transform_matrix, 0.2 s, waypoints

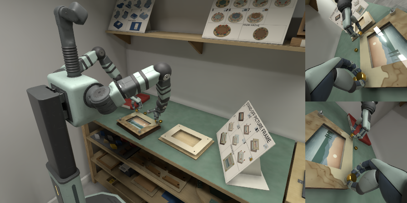R 506 -140 931, 0 0 -100, 60 80 0, 19, tips 13 24 104, 19 56 105, 4 55 105, -8 36 48. L 521 77 933, 0 2 -100, -50 86 1, 19, tips 12 -23 104, 21 -55 105, 5 -55 104, -9 -36 47. Base. Camera -343 -886 1617, 66 61 -43, 68 -74 -1
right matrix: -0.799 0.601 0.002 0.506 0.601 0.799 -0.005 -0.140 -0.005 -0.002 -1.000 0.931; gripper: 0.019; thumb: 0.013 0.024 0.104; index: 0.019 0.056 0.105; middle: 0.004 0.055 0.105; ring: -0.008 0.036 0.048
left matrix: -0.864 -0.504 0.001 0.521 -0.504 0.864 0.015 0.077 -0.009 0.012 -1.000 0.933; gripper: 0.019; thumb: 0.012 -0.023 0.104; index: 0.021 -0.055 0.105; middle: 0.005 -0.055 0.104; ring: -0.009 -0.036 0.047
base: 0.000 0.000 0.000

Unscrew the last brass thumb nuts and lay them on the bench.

right matrix: -0.989 -0.146 0.000 0.506 -0.146 0.989 0.004 -0.139 0.000 0.004 -1.000 0.931; gripper: 0.004; thumb: 0.015 0.039 0.099; index: 0.019 0.048 0.103; middle: 0.004 0.047 0.102; ring: -0.008 0.035 0.048
left matrix: -0.214 -0.977 0.001 0.521 -0.977 0.214 0.014 0.076 -0.014 0.002 -1.000 0.933; gripper: 0.004; thumb: 0.016 -0.041 0.099; index: 0.019 -0.047 0.103; middle: 0.005 -0.047 0.102
base: 0.000 0.001 0.001
